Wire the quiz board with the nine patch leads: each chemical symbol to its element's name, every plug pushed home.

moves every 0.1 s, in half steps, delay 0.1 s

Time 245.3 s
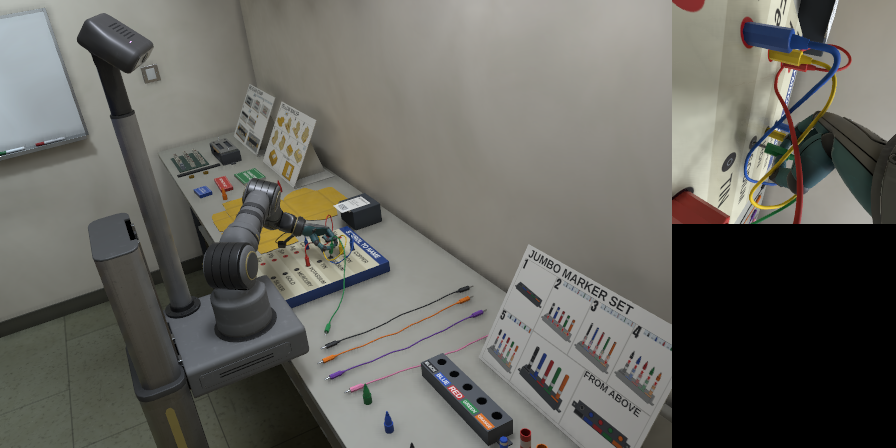C526 R466722661557559442571500570002t513528590i516546592m506537553e430647604

hold
R501502498
hold
hold
hold
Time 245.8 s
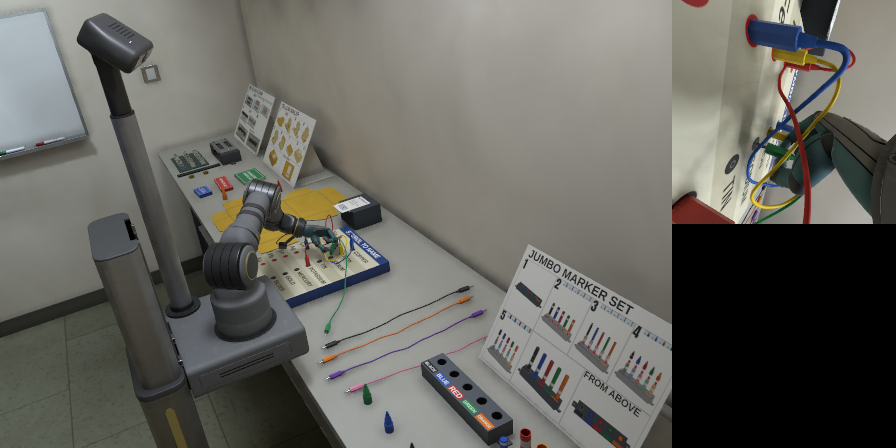C526 R466723660557559442571500570002t512528590i516546592m506537553e430647604

hold
R492500499503500503500t504517491i503484489
R484500498504500506500t504518490
R482506497507500509500i503483488
R486514497507500509500
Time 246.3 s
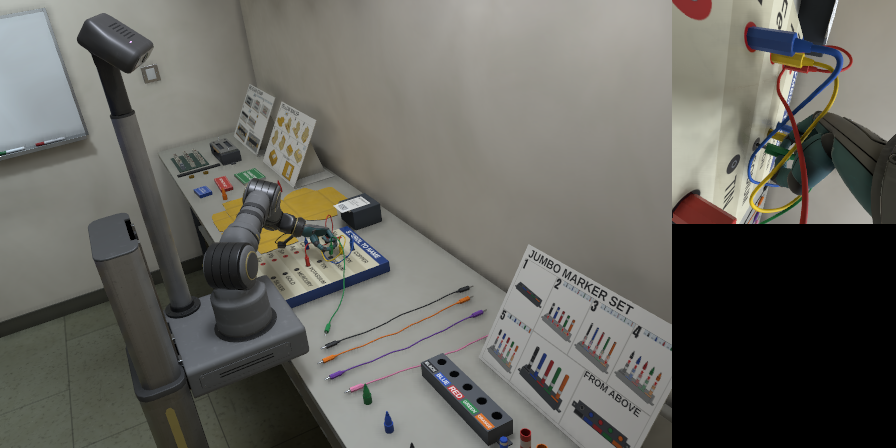C526 R465723661556561443571500570001t513528590i516547592m506537553e430647604

R493520497506500507500
R494520498503498503500
R495516496501490503500
R495516496499480502500
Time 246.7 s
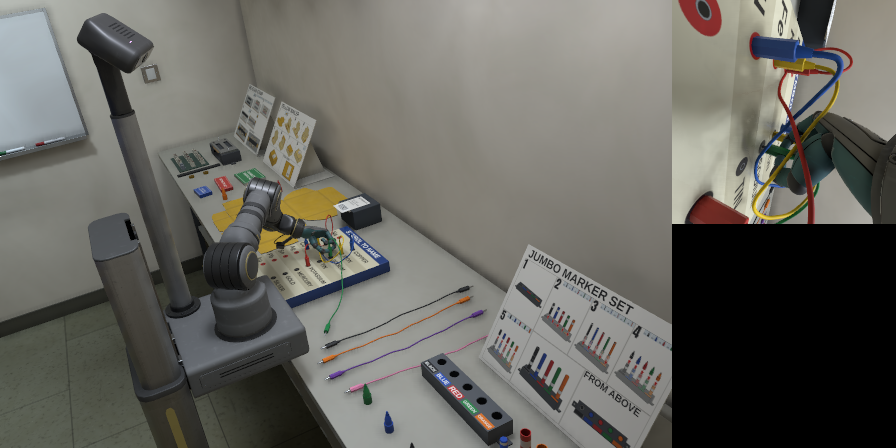C526 R464725661555564446571499570001t513528590i516547592m506537553e430646604

R496516494499472502500
R496516494499468502500
R496518494499468504500
R496518494497468503500
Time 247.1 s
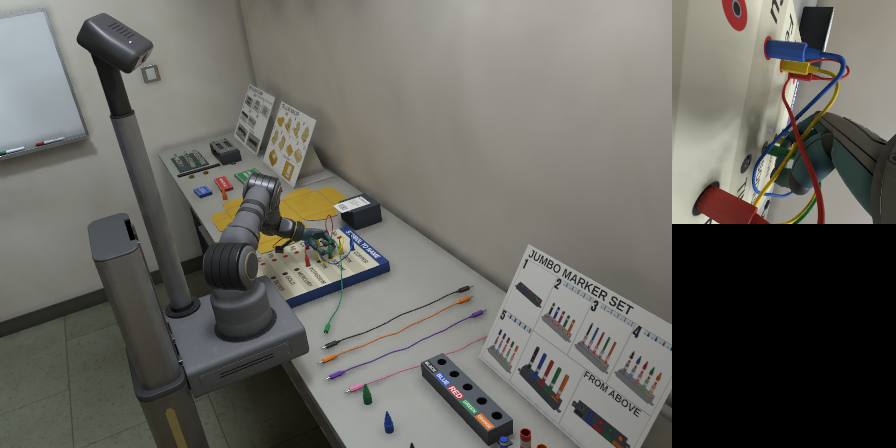C526 R464726661562564454561498579001t512528590i516547592m506537553e431642603

R496518494497468503500
R498514495497468501500
R498512495499476502500
hold
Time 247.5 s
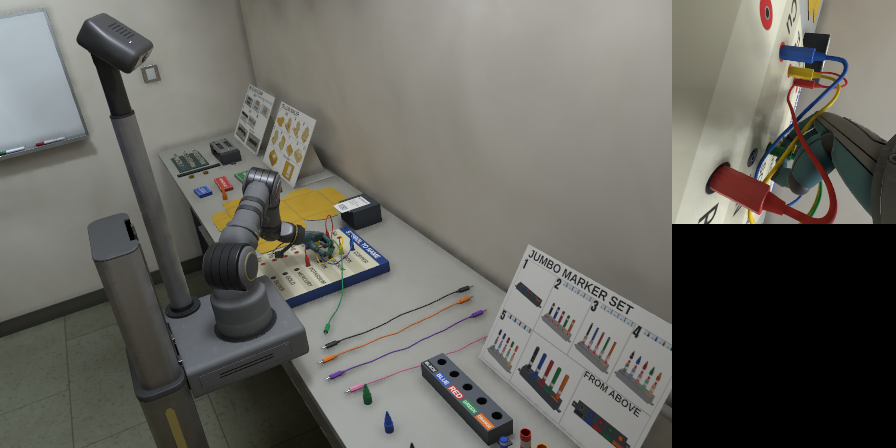C526 R464727661568564465547499588001t512529590i516547592m506537553e432638601

hold
hold
hold
R497506497
